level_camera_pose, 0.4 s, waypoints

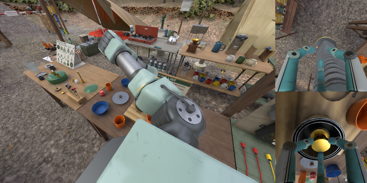R 58 562 475, -11 99 -6, -65 -12 -75, 46, tips 0 -31 146, 28 15 146, -28 14 146. L -451 289 -195, 0 100 0, -48 0 88, 40, tips 0 28 147, 24 -14 147, -24 -14 147. Base. Head -59 45. Camera 673, 0 71 70, 100 0 0
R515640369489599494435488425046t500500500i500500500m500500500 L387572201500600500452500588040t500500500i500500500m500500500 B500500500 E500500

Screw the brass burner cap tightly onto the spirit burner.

R515648369489599494435488425032t500508497i493494498m506494497 Li500499501
